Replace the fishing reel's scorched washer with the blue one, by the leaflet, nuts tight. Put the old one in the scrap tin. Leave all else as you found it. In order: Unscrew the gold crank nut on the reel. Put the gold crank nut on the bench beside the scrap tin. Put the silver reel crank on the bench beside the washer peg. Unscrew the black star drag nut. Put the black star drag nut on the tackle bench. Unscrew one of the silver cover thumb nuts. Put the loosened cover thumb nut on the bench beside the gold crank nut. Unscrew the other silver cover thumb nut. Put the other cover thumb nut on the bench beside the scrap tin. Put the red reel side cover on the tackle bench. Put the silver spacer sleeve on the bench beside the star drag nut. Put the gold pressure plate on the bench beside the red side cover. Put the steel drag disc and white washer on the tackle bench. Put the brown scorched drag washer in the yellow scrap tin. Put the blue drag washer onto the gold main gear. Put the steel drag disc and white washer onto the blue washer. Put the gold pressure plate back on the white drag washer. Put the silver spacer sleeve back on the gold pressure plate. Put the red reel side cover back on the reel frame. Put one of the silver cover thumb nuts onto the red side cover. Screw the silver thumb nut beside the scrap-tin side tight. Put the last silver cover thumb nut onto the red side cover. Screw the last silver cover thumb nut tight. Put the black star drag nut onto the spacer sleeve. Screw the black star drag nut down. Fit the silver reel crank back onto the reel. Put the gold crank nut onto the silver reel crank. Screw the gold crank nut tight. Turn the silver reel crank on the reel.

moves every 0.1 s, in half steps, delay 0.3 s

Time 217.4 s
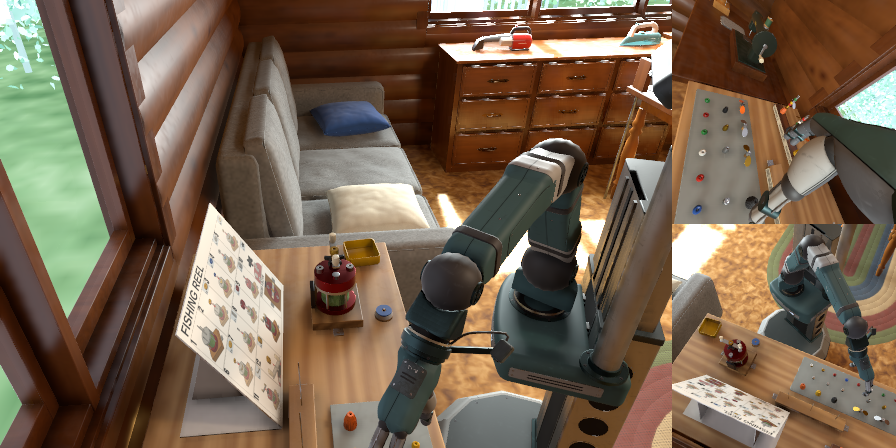C533 R520655351500600500437500422096t515488623i521606624m504606625e591596445

hold
R500498500
R500494500e500494500
R500486500e500486500
R501480502e500478500
R501474502e500472500
R500466500e500466500
R500460500e500460500
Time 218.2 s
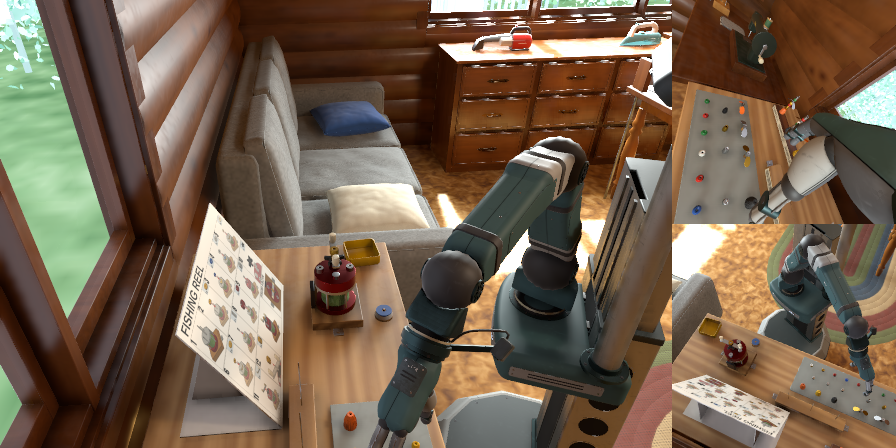C533 R520653351500600500437500422096t515488623i521606624m504606625e591595445

R500454500e500456500
R500448500e500454500
R500446500e500454500
R498450501e500456500
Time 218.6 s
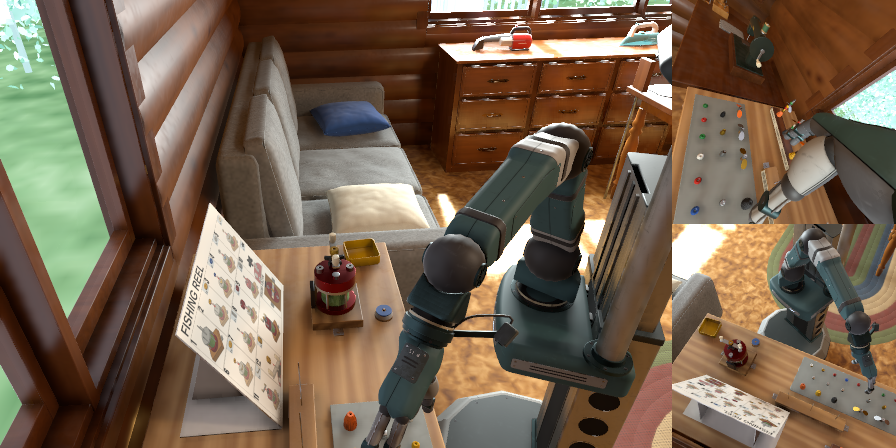C533 R520646351500600500437500422096t515488623i521606624m504606625e591588445

R498454501e500456500
R500454500e500456500
R500456500e500456500
R500456500e500456500
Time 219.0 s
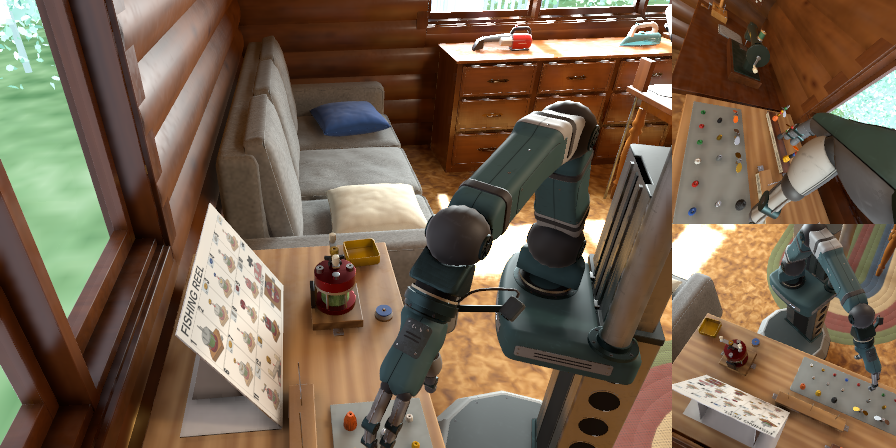C533 R520636351500600500437500422096t515488623i521606624m504606625e591579445

R501456502e500456500
R501456502e500456500
R500456500e500456500
R500456500e500456500
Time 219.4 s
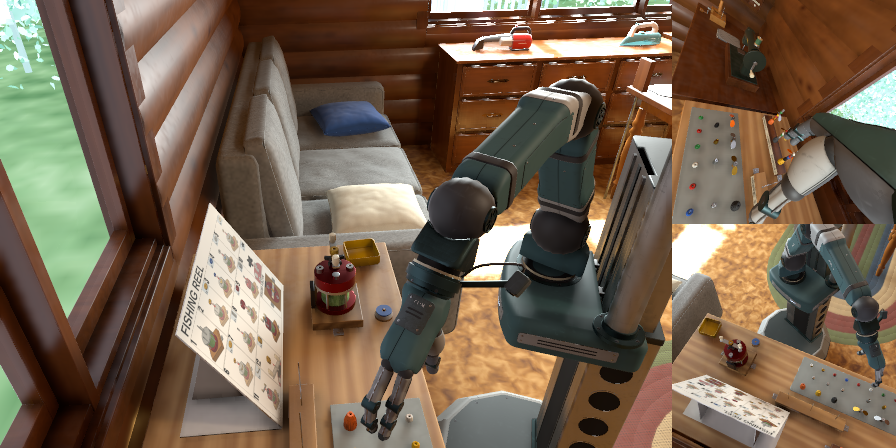C533 R520626351500600500437500422096t515488623i521606624m504606625e591570445

R500456500e500456500
R500456500e500456500
R500456500e500456500
R500456500e500456500
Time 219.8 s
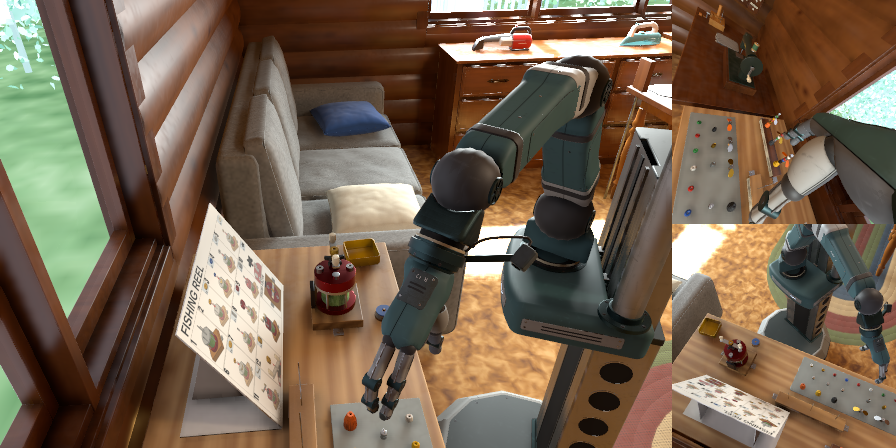C533 R520617351500600500437500422096t515488623i521606624m504606625e591561445

R501456502e500456500
R501456502e500456500
R500458500e500456500
R500456500e500456500
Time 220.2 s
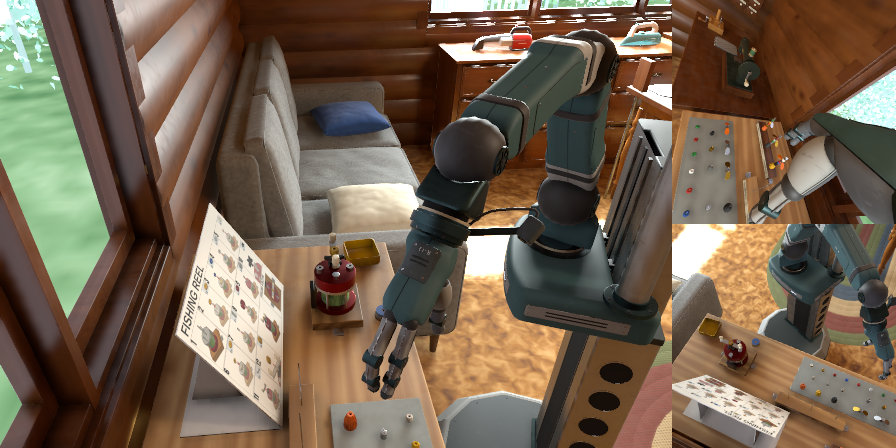C533 R520608351500600500437500422096t515488623i521606624m504606625e591551445

R500456500e500456500
R500454500e500456500
R500456500e500456500
R500454500e500456500
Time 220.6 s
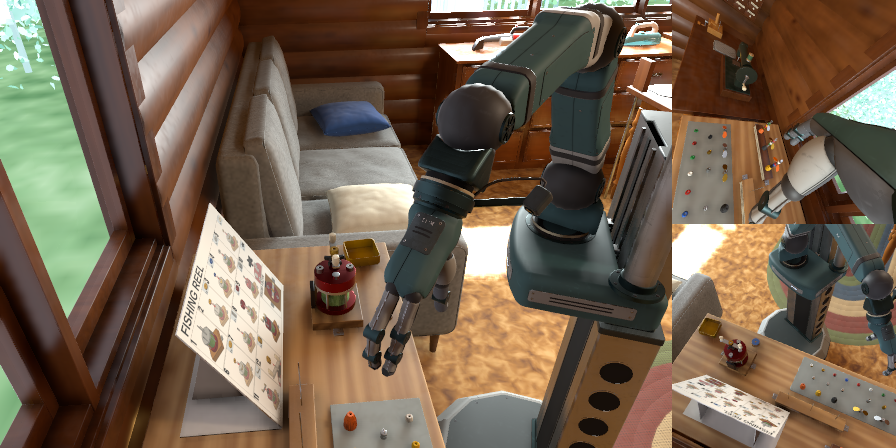C533 R520599351500600500437500422096t515488623i521606624m504606625e591542445

R498456501e500456500
R500456503e500456500
R501456502e500456500
R500454500e500456500
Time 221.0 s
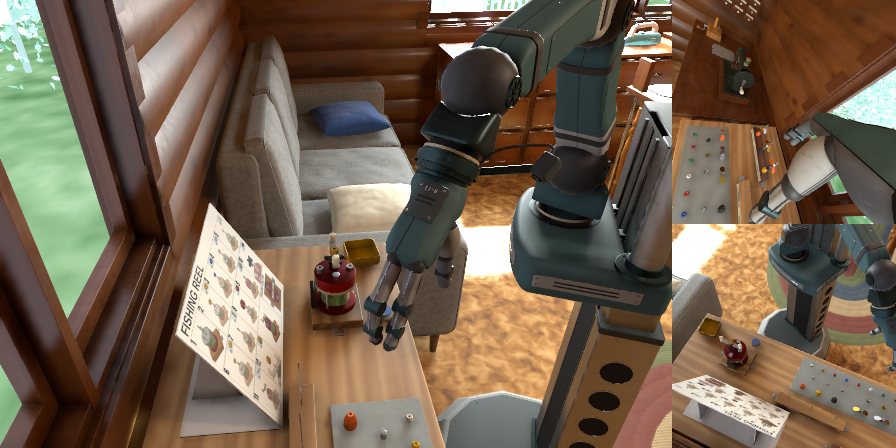C533 R520590351500600500437500422096t515488623i521606624m504606625e591533445

R500456500e500456500
R500458500e500456500
R500458500e500456500
R500456500e500456500
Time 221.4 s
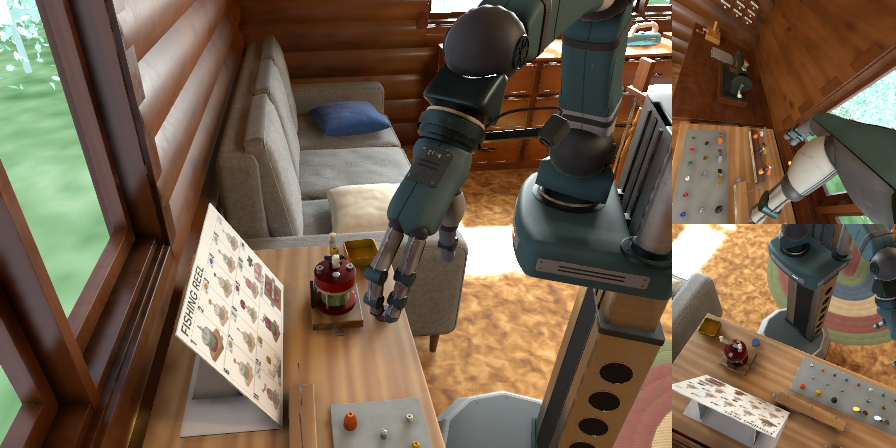C533 R520580351500600500437500422096t515488623i521606624m504606625e591524445

R501454502e500456500
R501456502e500456500
R500456500e500456500
R500456500e500456500
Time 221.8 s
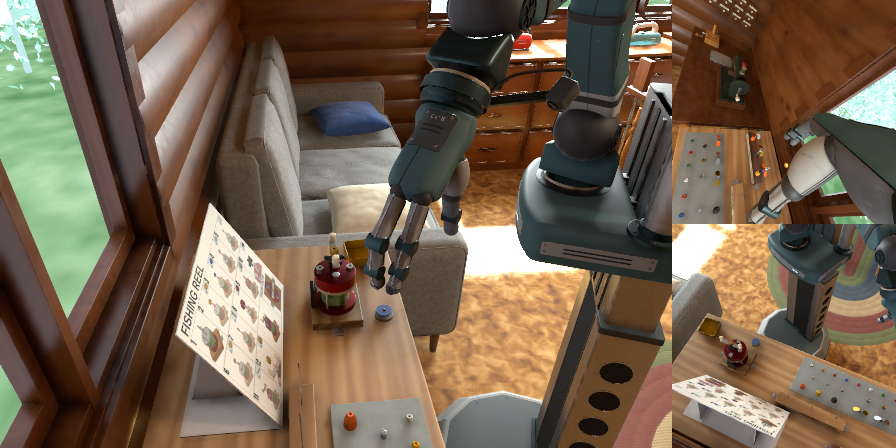C533 R520572351500600500437500422096t515488623i521606624m504606625e591515445

R500458500e500456500
R500462500e500456500
R500470500e500458500
R501476502e500468500
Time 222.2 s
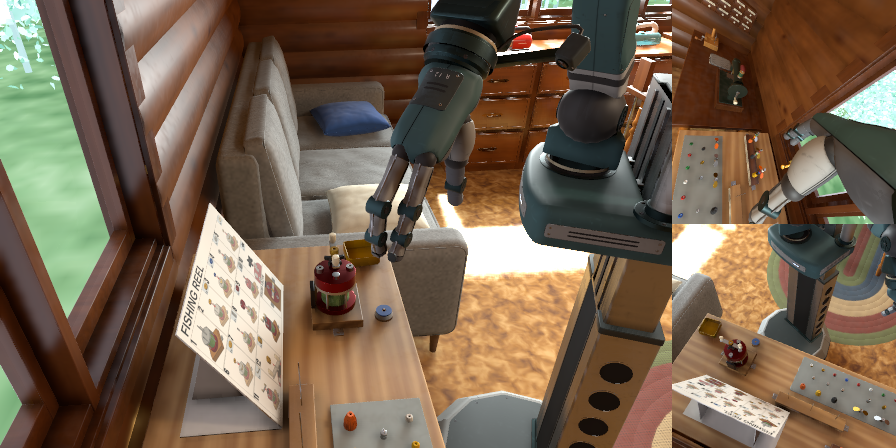C533 R520562351500600500437500422096t515488623i521606624m504606625e591506445

R501484502e500482500
R500490500e500492500
hold
hold
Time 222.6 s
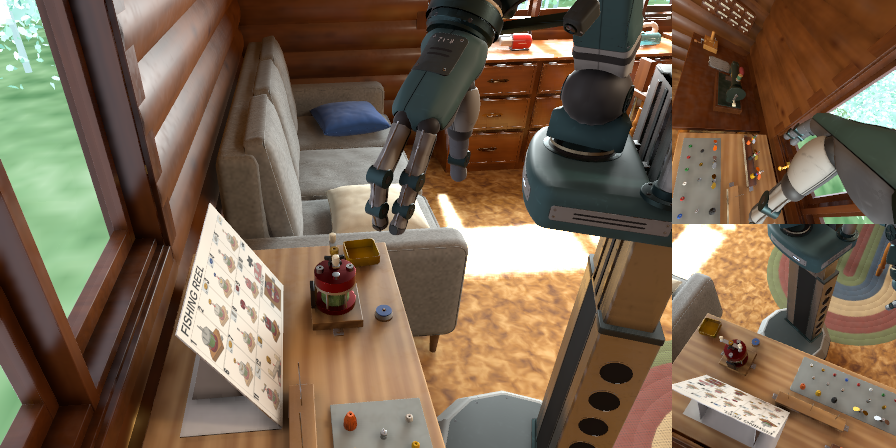C533 R520556351500600500437500422096t515488623i521606624m504606625e591497445

hold
R500494503
R500484503e501486502
R501468502e500468500
R500454500e500456500
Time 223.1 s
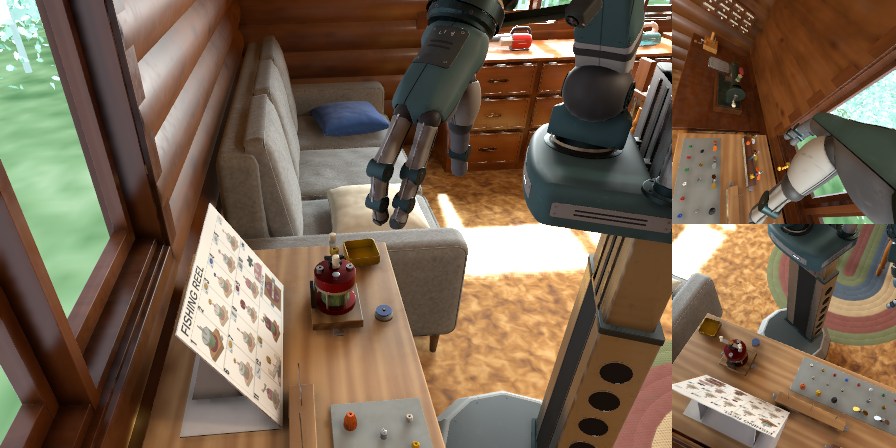C533 R520555351500600500437500422096t515488623i521606624m504606625e591496445

R500444500e500454500
R500446500e500456500
R500452500e500456500
R500456500e500456500
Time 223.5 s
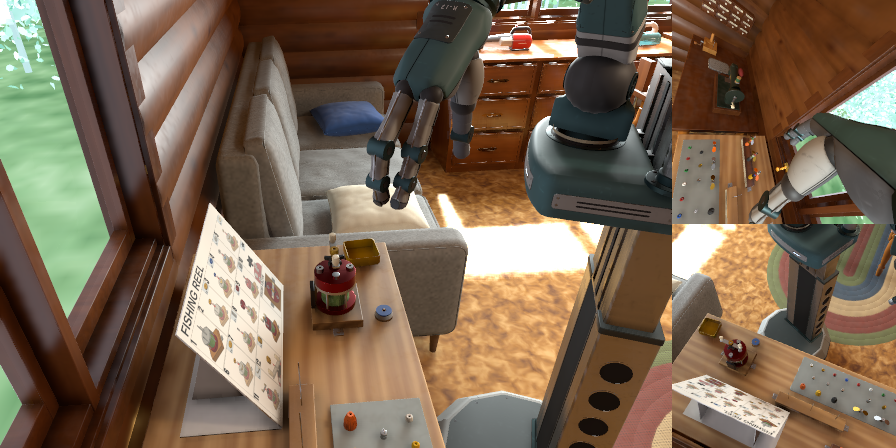C533 R520549351500600500437500422096t515488623i521606624m504606625e591491445

R500456500e500456500
R500458500e500456500
R501464502e500456500
R501478502e500466500
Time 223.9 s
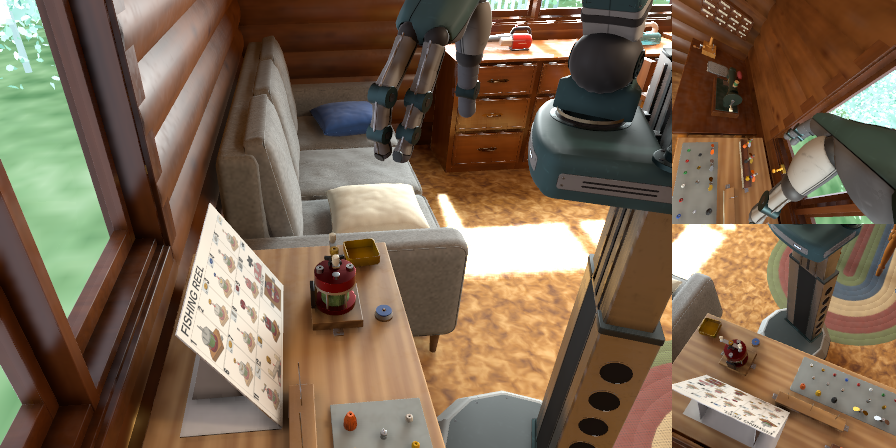C533 R520538351500600500437500422096t515488623i521606624m504606625e591482445

hold
hold
hold
hold
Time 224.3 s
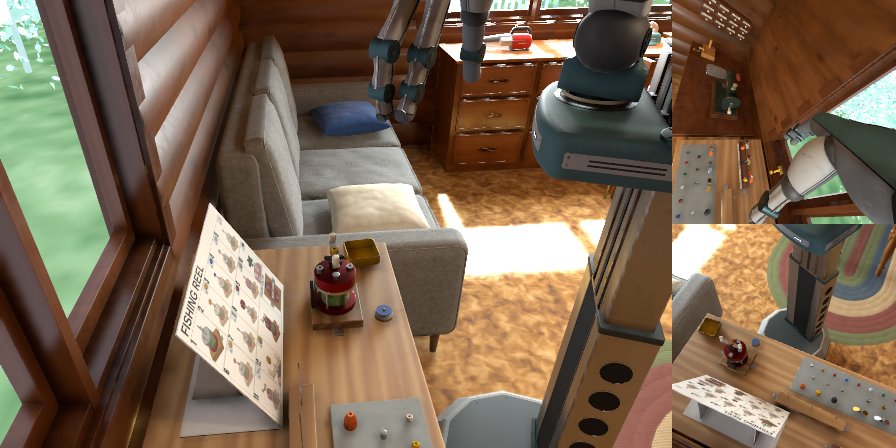C533 R520531351500600500437500422096t515488623i521606624m504606625e591473445

hold
B500500498
R500500500 B500500492
B500500482
R498500501 B500500473
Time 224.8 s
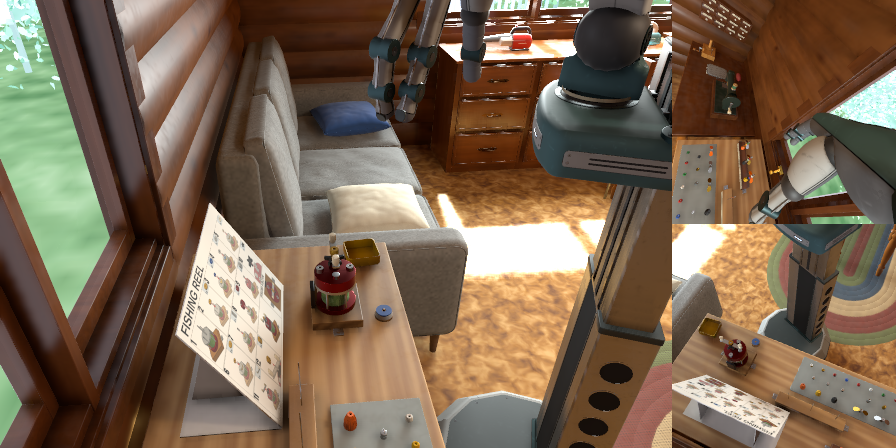C533 R520531351500600500437500422096t515488623i521606624m504606625e591473445

R498500504 B500500464
R498498504 B500500456
B500500448
B500500442
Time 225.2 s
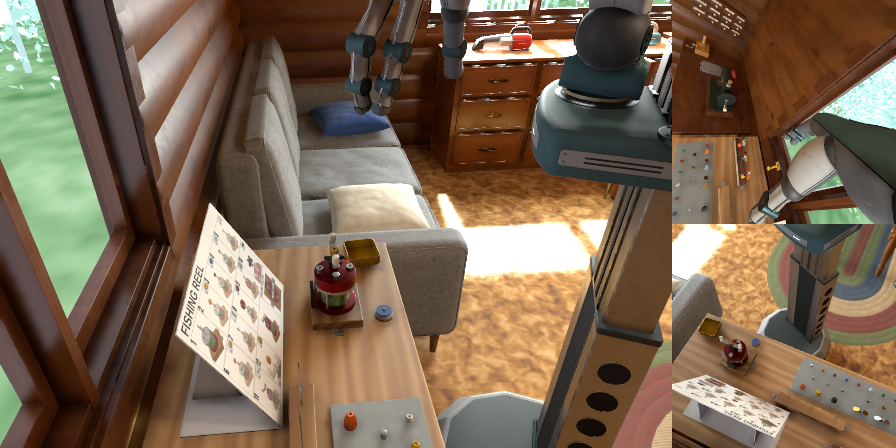C533 R515531356500600500434500425096t515488623i521606624m504606625e590473446

R498500501 B500500436
B500500430
R500500503 B500500424
B500500420
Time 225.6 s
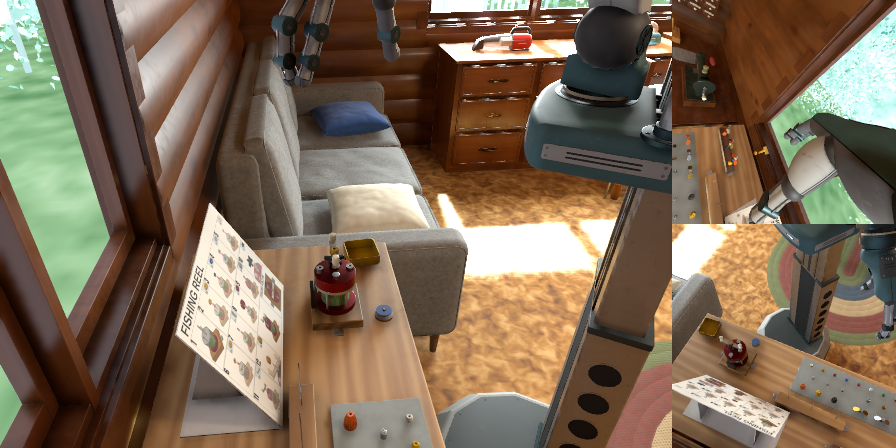C533 R500531374500600500424500435096t515488623i521606624m504606625e587473452

B500500417
B500500415
B500500414
B500500413
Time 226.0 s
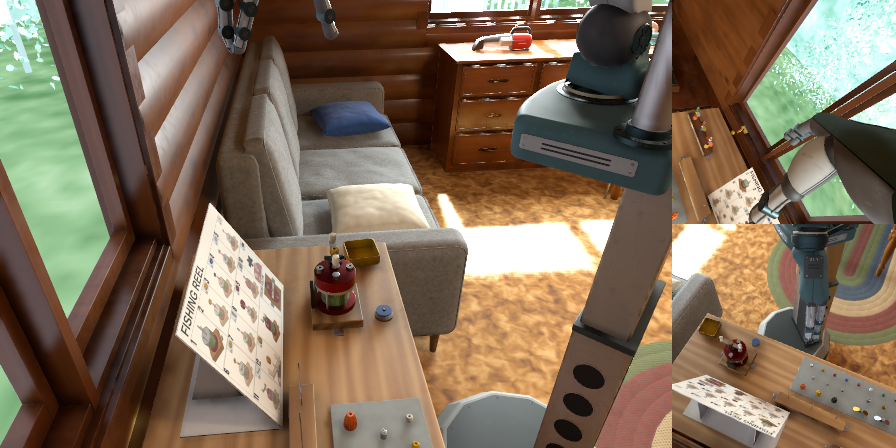C533 R482531404500600500412500453096t515488623i521606624m504606625e584473462

B500500414
B500500416
B500500419
B500500422
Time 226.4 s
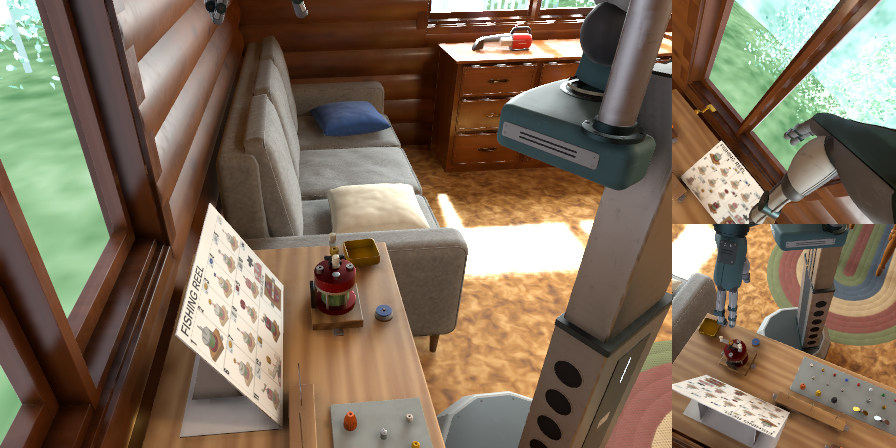C533 R470531442500600500403500476096t515488623i521606624m504606625e584473473

B500500426
B500500431
B500500437
B500500444
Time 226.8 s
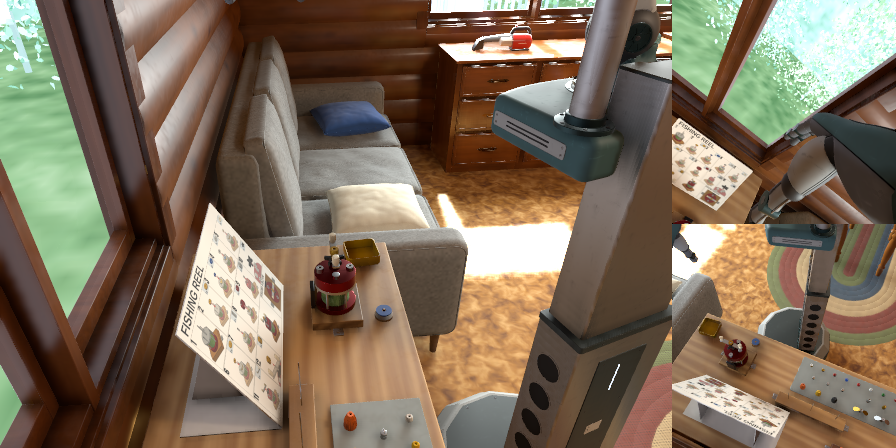C533 R468531480500600500400500500096t515488623i521606624m504606625e586473484

B500500452
B500500460
R500500497 B500500468
B500500477
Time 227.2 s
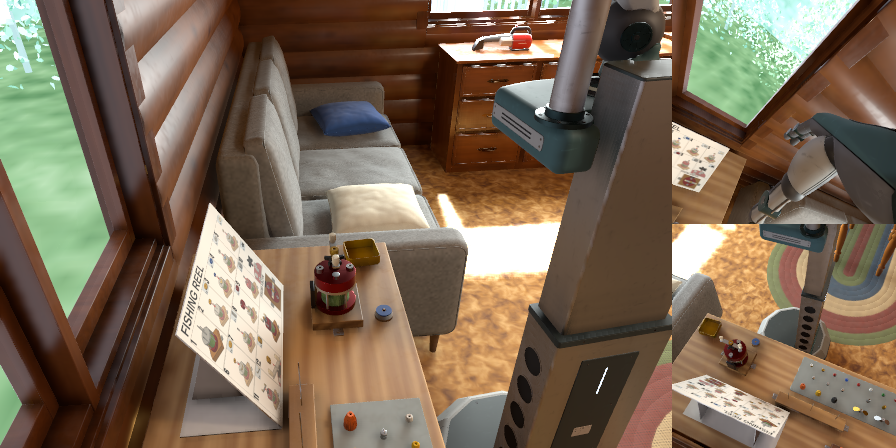C533 R473531510500600500402500518096t515488623i521606624m504606625e589473492

B500500486
R499498498 B501500494
B510500499
R500500500 B526500501
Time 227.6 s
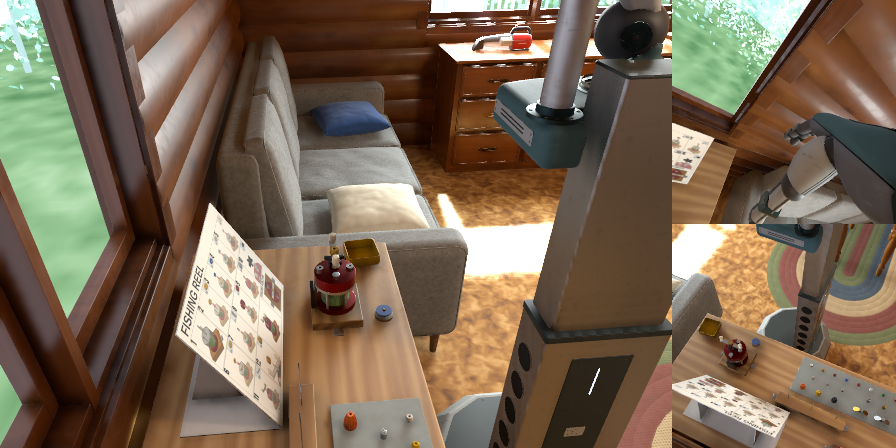C533 R478531525500600500404500528096t515488623i521606624m504606625e591473496

B542500501
B552500501
B555500500
B552500500
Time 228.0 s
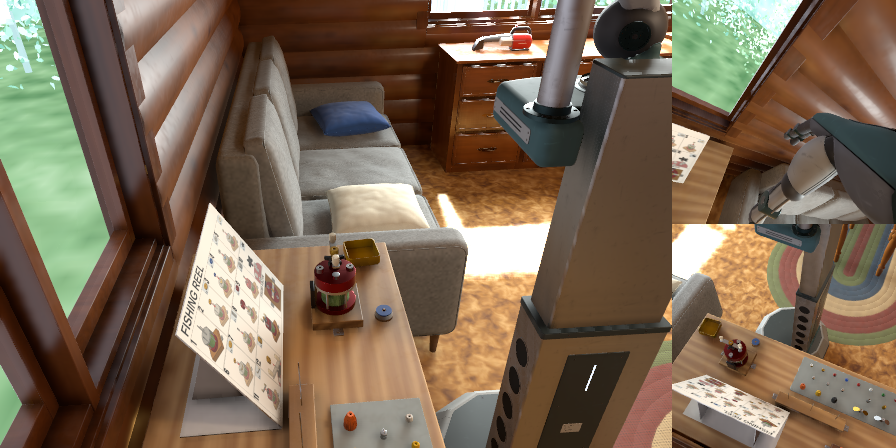C533 R478531529500600501404500529096t515488623i521606624m504606625e591473501

B542500500
B527500501
B511500502
B502500507
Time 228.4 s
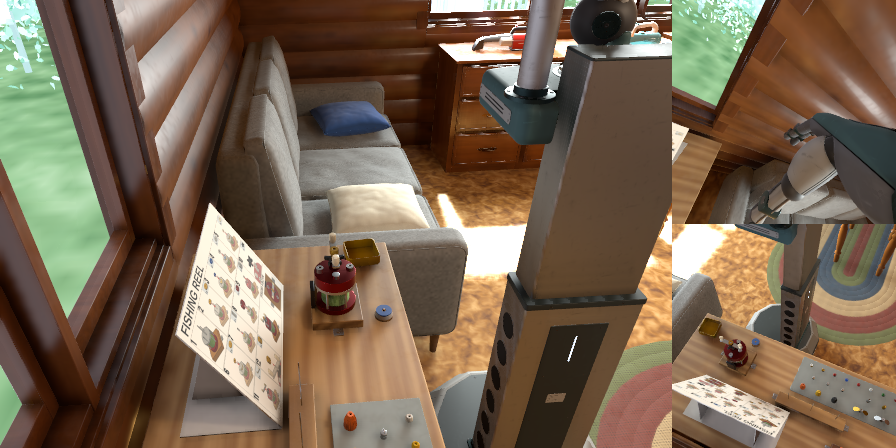C533 R476531553500600500404500529096t515488623i521606624m504606625e589473522

B499500515
B499500527
B500500537
R500500500 B500500547
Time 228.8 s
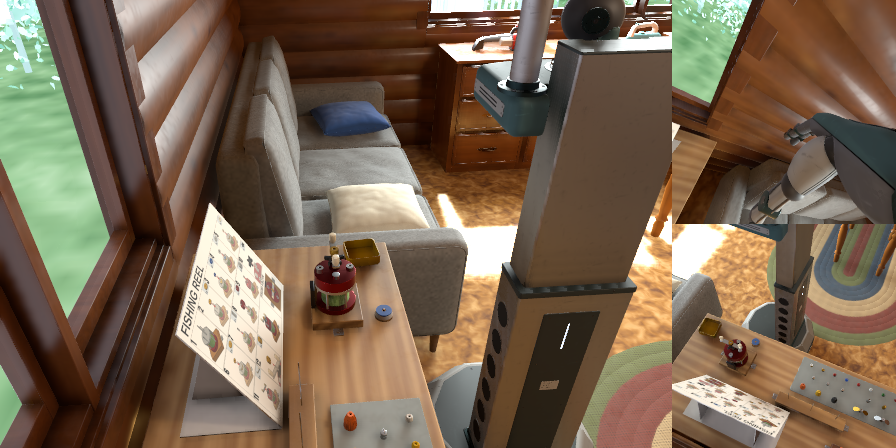C533 R475531558500600500404500528096t515488623i521606624m504606625e589473529

B500500555
B500500563
B500500570
B500500575
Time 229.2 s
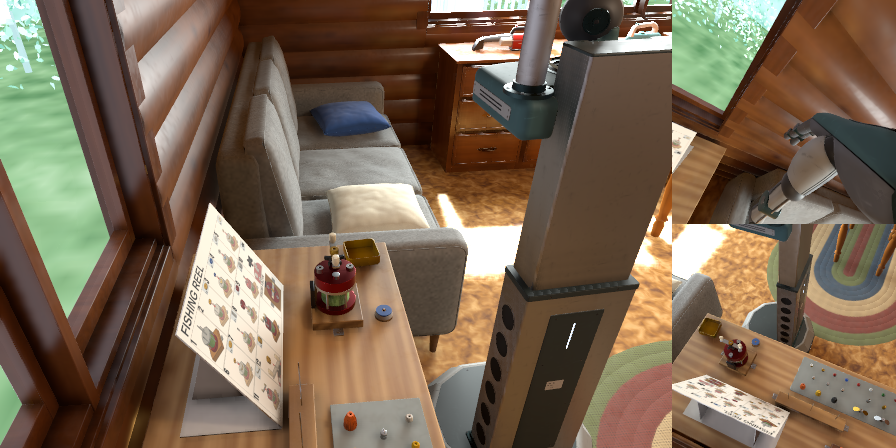C533 R470531543500600500402500518096t515488623i521606624m504606625e586473525

R500500500 B500500579
B500500582
B500500584
B500500585
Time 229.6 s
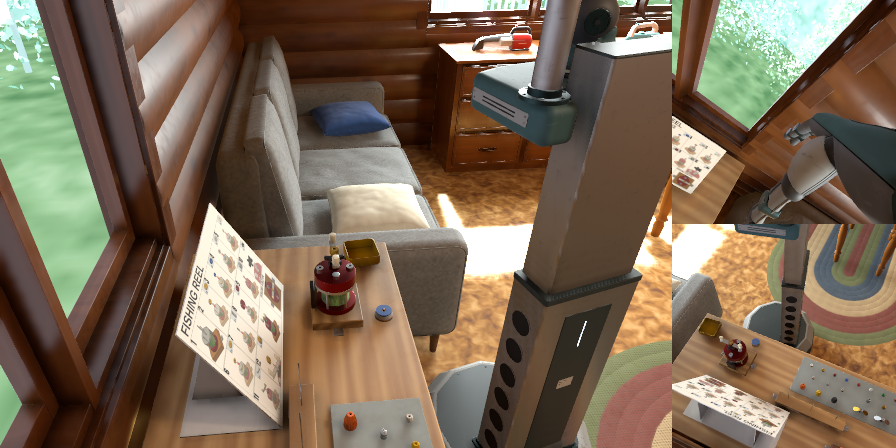C533 R466531511500600500400500499096t515488623i521606624m504606625e583473516

B500500584
B500500581
B500500578
B500500573
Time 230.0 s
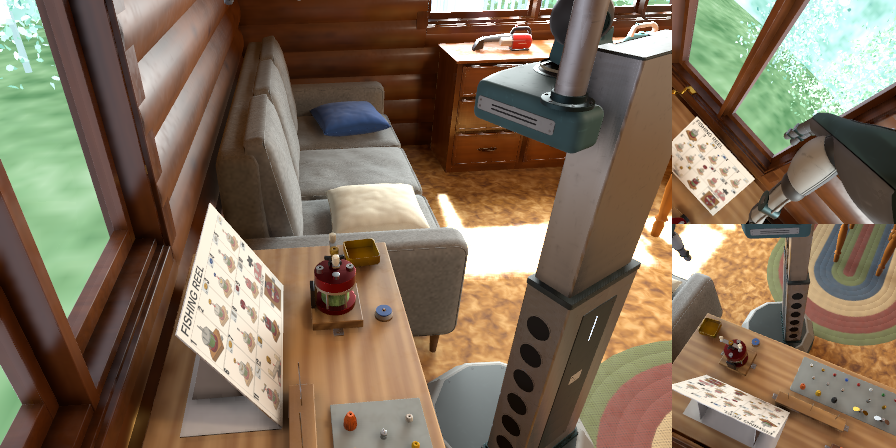C533 R468531472500600500403500475096t515488623i521606624m504606625e581473505

B500500566
B500500559
B500500551
B500500542
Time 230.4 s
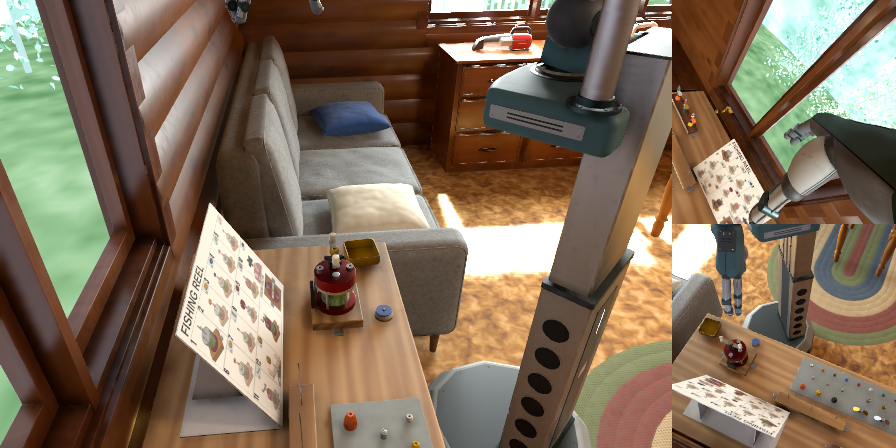C533 R479531437500600500411500454096t515488623i521606624m504606625e582473495

R500500503 B500500532
B500500522
B500500512
R500500503
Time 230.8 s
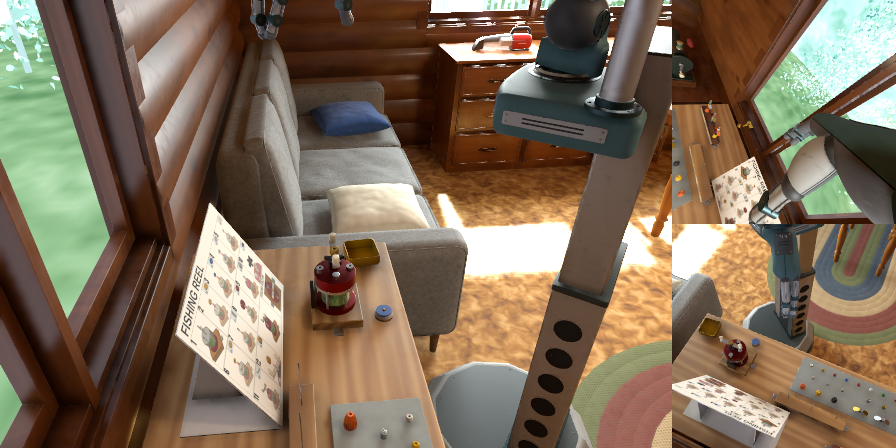C533 R491531416500600500419500441096t515488623i521606624m504606625e583473488

hold
hold
R500498500
hold
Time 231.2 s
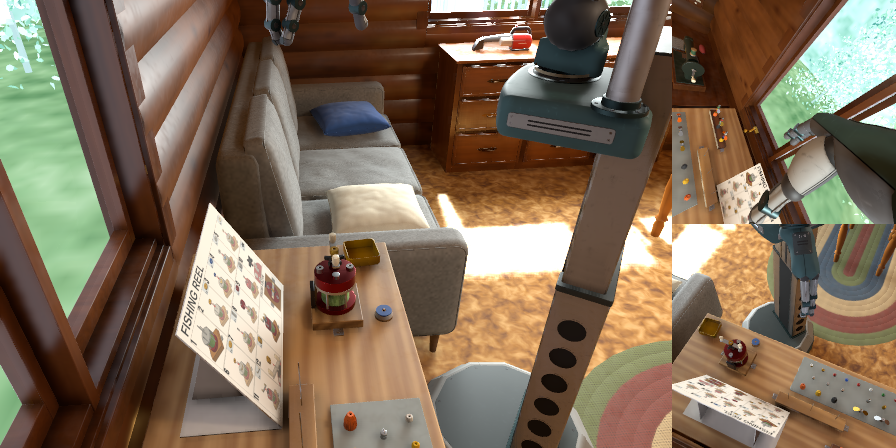C533 R495531410500600500422500438096t515488623i521606624m504606625e584473486

hold
hold
Rm500498500
Ri498500500m500481499
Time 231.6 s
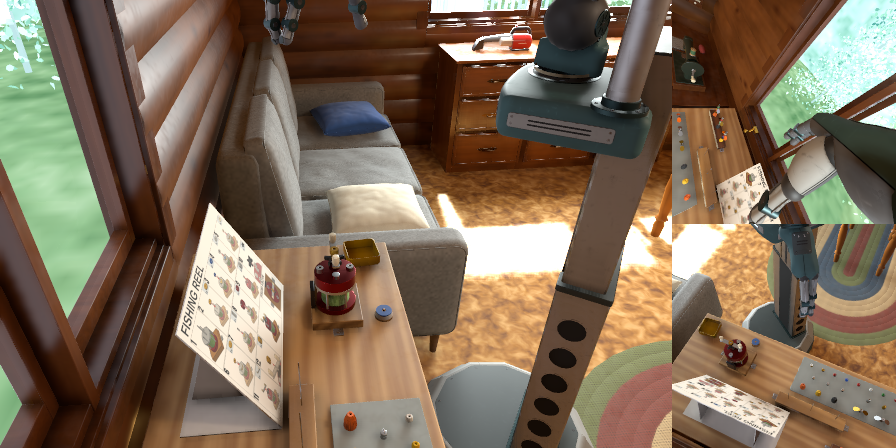C533 R495531410500600500422500438096t515488623i521606624m504606625e584473487

Ri496500500m500456485
Ri495500500m501446462
Rm502461457
Ri498500500m502484470
Rm501496488
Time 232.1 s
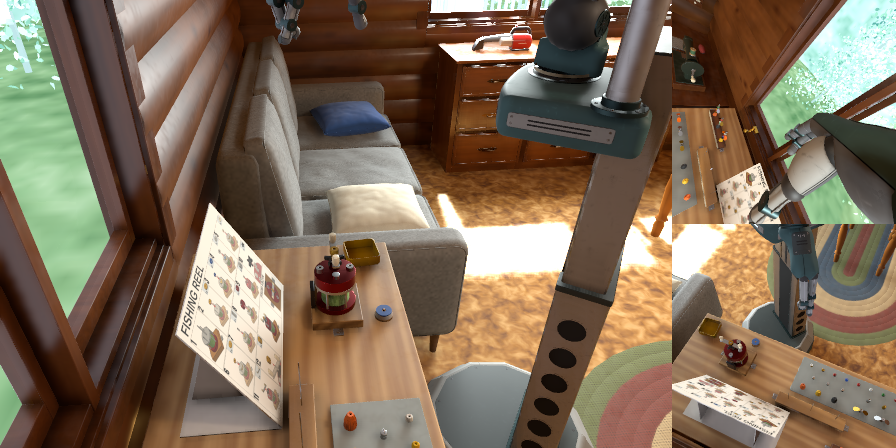C533 R495531410500600500422500438085t515488623i518605624m504571616e584473487

Rm500499494
Rt500501500i500499500m500500496
R494508512500502500500t500512501i500489501m500500497
R483520531500506500500t500513501i500487501
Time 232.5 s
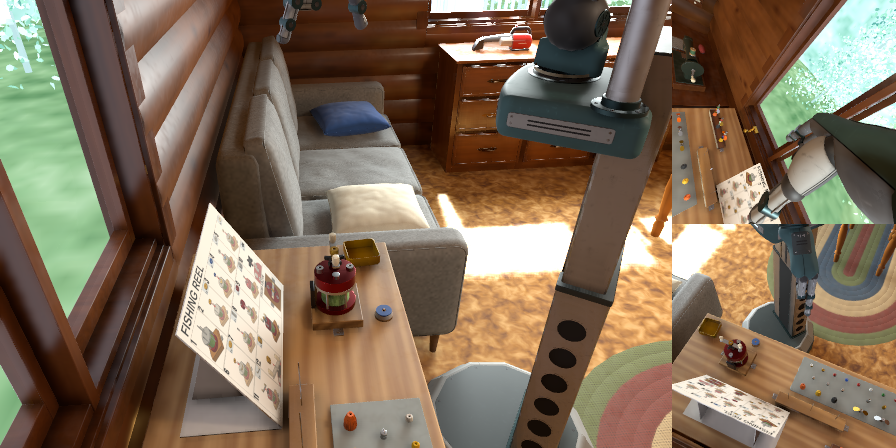C533 R495531410500600500422500438072t515488623i516605624m506544578e584473487

R472534552500510500500t500514501i500485501
R463548572500514500500t500513500i500486500
R461562584500518500500t500513500i500487500
R462570588500518500500t500513500i500488500
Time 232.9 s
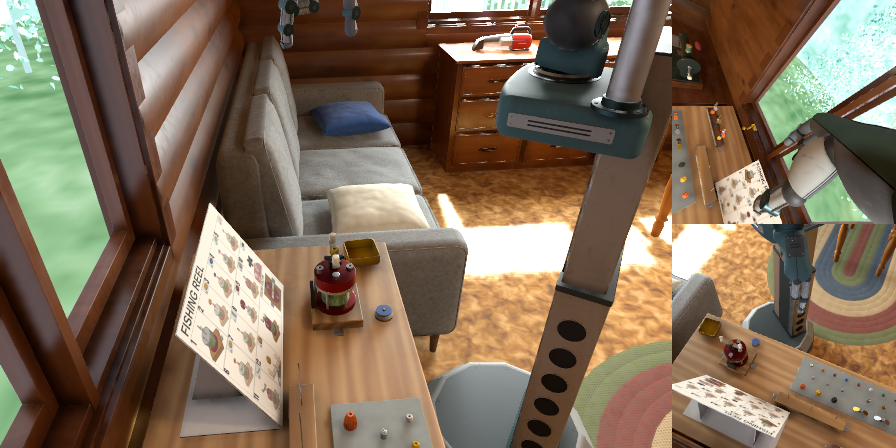C533 R492534414500600500420500440054t515500624i516593625m506544575e584473487

R467574587500516500500t500511500i500488500
R474578587501516502500t500509500i500488500
R480584584501516502500t500509500i500495500
R487588581500514500500t500505500
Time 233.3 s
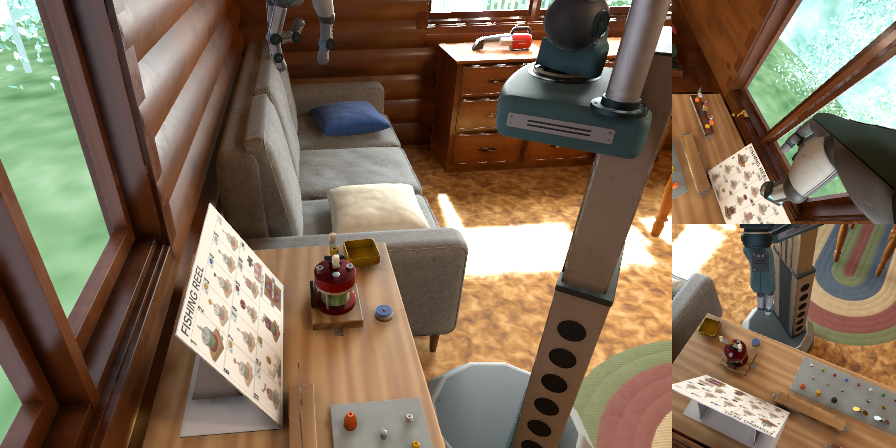C533 R485547431500600500413500450030t515515625i516576625m506544575e582472491

R494592576500514500500t501512497i501486496m500500498
R501596573500512500500t500503500i500497500m500500499
R507600568501510502500t501514496i502487496m500500499
R511602563501510502500t499497501i499504501m500500501
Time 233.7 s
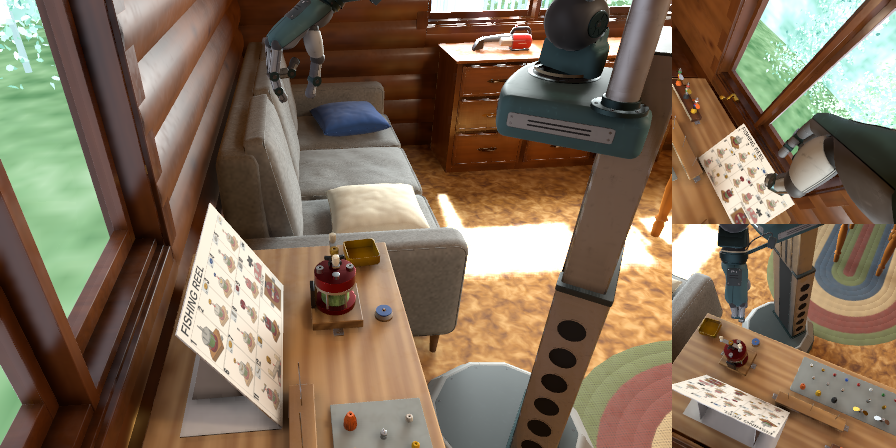C533 R482565447500600500409500459016t515525624i516568625m506544575e579473494

R515606555500508500500t499496501i498506501
R517608548500508500500i498508502
R519610541500506500500
R521610537500506500500
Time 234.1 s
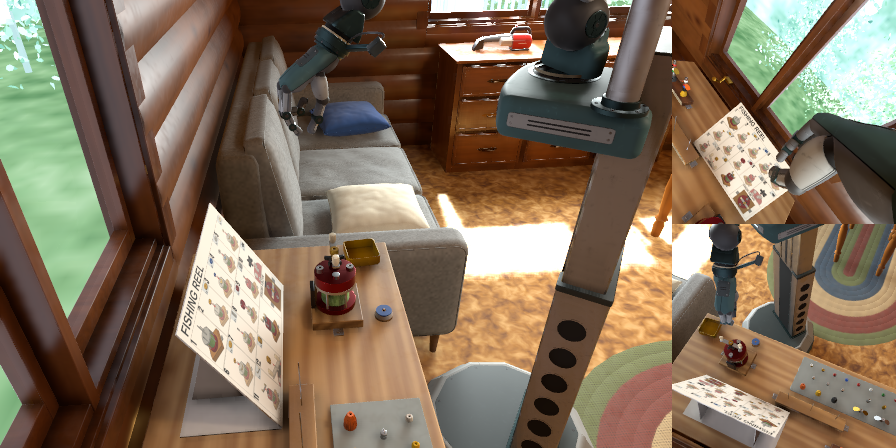C533 R483586460500600500406500467005t516532623i516561624m506544574e574476496

R523612533500504500500
R523614533500504500500
R522614528500504500500
R521614524500504500500
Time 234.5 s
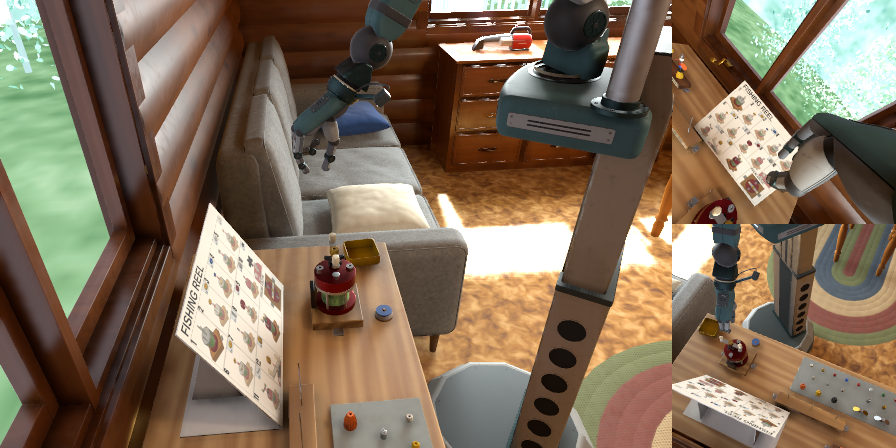C533 R488609468500600500404500471012t515527624i515566625m506544574e563482495

R520612522
R519608521500502500500
R518590516498502501500
R513568513498502501500
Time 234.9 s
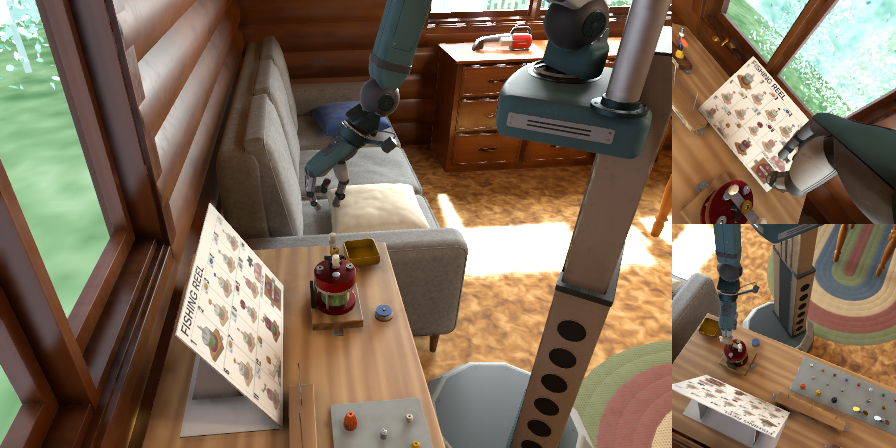C533 R492633473500600500404500474012t515527624i515566625m506544574e550495493

R509540508
hold
hold
R500498500500500500500
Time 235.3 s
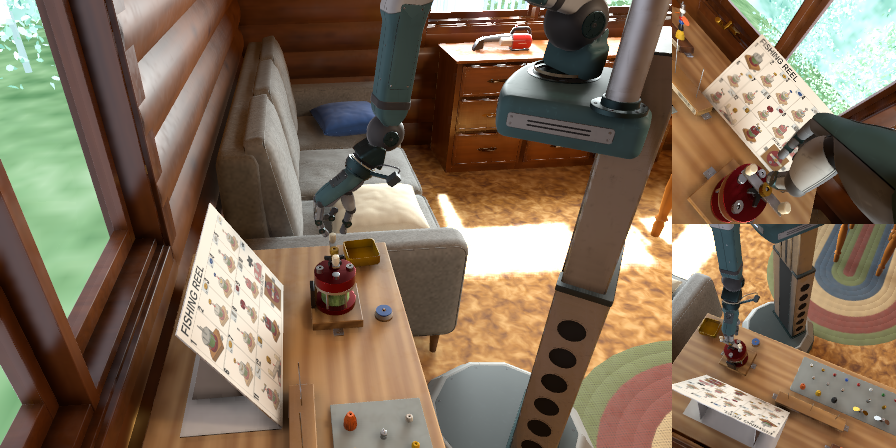C533 R495650476500600500403500475012t515527624i515566625m506544574e541510492

R500500500
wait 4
R499516498
R499534496500498500500
R499550493
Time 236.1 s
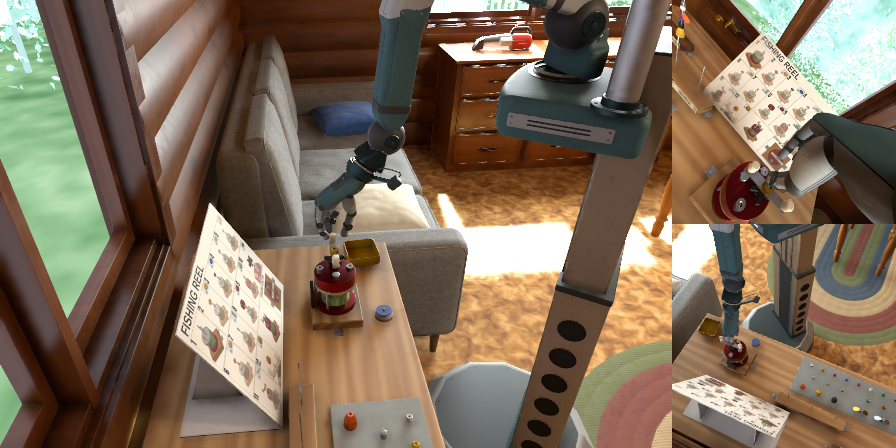C533 R495651476500600500403500475012t515527624i515566625m506544574e540512491

R498552494
R500546497
R500532500
R500516500
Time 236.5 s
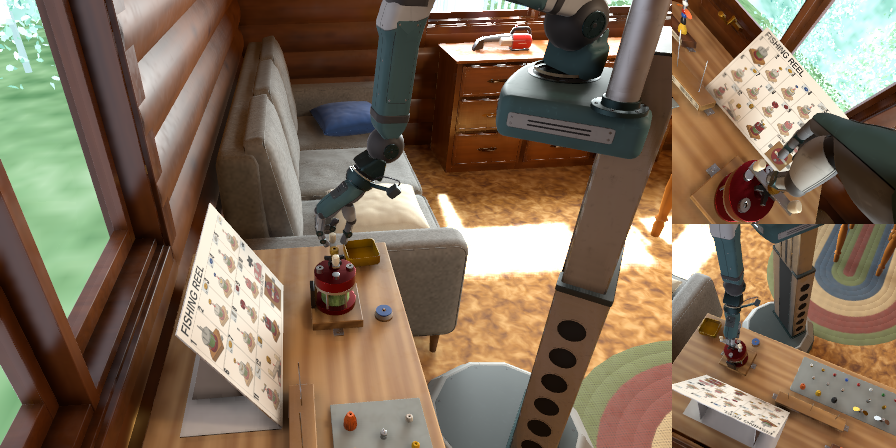C533 R495657475500600500403500474012t515527624i515566625m506544574e537517490

R500506500
hold
hold
R507500499500498500500
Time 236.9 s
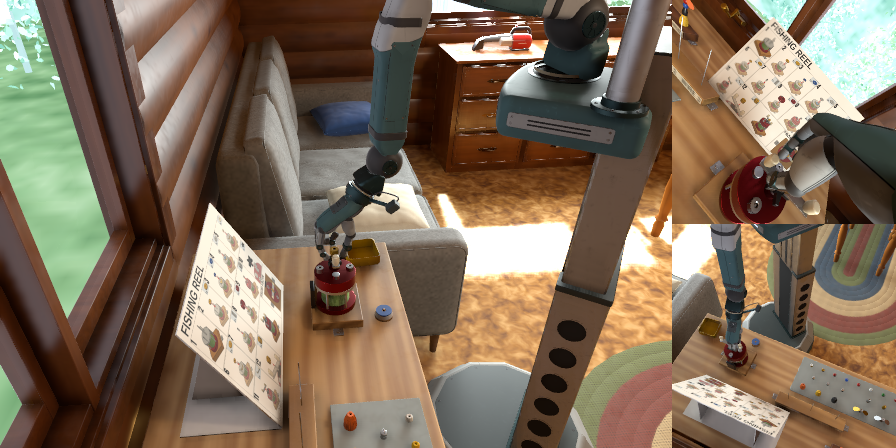C533 R495664475500600500403500474012t515527624i515566625m506544574e535524490

R513500497
R518500496
R517498499500498500500
R518500501
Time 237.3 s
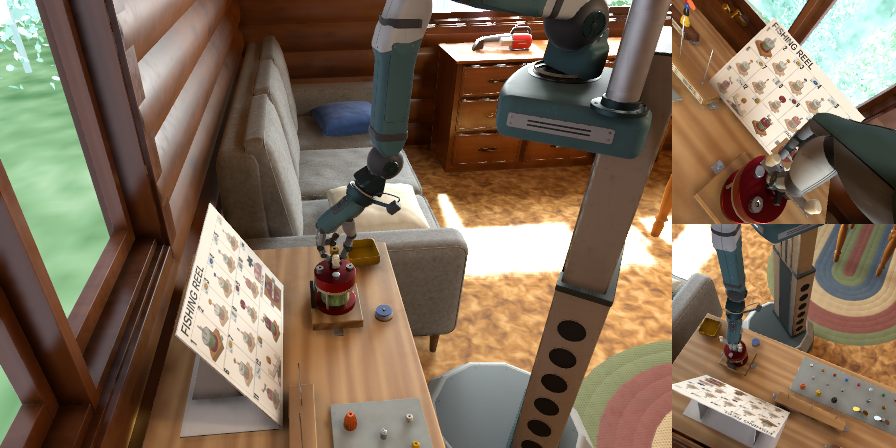C533 R496664475500600500404500474012t515527624i515566625m506544574e535524489

R521500501i501497500
R522500503
R522502503i502491499
R525502506i502487498
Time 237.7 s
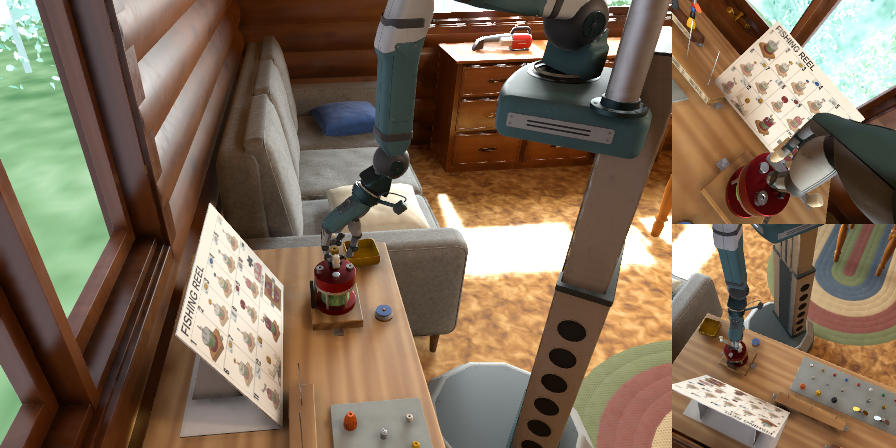C533 R499664475500600500404500473016t515527624i514572626m506544574e536524489

R528502506i502483498
R527502509i503479497
R527504509i504475496
R519502505i504478495
